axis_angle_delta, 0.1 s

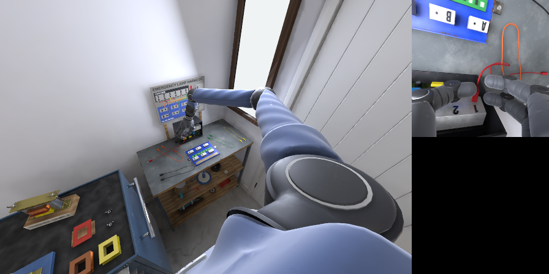R 859 -472 908, 14 27 -95, -1 96 27, 11, tips 0 -17 158, 15 16 160, -15 16 160. Base. Head -41 41. Camera 119 -64 1642, 56 -49 -67, -66 -75 0

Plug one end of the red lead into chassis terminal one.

position: 0.3 0.0 0.1; rotation: -0.07 -0.95 0.31 0.3; gripper: 1.2; thumb: 0.0 -0.1 0.2; index: 0.0 0.0 0.0; middle: 0.0 0.0 0.0
base: 0.0 0.0 0.0
